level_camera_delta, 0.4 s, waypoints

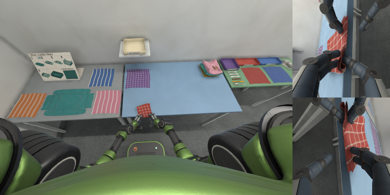R 37 981 310, -54 52 67, -2 -80 60, 40, tips 0 -28 145, 12 27 146, -12 32 147. L -50 960 307, 49 36 79, 1 91 -42, 2, tips 0 10 145, 12 -10 146, -12 -9 146. Base. Camera 1733, 0 88 48, 100 0 0

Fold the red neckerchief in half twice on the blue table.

R502500498511500501492t500502500i500496500m500493499 L501501499500500500499t500500501i500501500m500500500 B500500500
